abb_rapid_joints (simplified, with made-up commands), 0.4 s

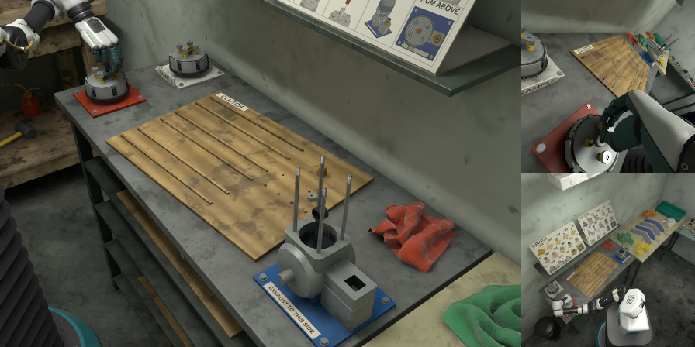R joints 43 -7 50 -37 -113 116, 525 -270 100, 0 0 -100, -50 -87 0, 9, tips 14 34 123, 24 59 125, 5 58 124, -10 42 56, -22 42 51. Torso joints 449. Base. Camera -740 -844 759, 78 10 -61, 13 -99 0
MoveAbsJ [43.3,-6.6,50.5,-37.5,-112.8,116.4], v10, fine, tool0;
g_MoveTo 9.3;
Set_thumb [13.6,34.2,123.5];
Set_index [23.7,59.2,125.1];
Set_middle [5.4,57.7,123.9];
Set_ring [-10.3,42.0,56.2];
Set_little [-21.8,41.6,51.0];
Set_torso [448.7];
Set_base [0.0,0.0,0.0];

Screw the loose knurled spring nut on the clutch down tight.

MoveAbsJ [39.1,-7.2,58.4,-41.5,-109.4,104.1], v80, fine, tool0;
g_MoveTo 14.7;
Set_thumb [13.5,31.7,123.8];
Set_index [23.7,62.2,125.1];
Set_middle [5.4,61.0,124.2];
Set_ring [-10.3,41.0,56.2];
Set_little [-21.4,41.7,50.9];
Set_base [0.0,-0.1,0.0];
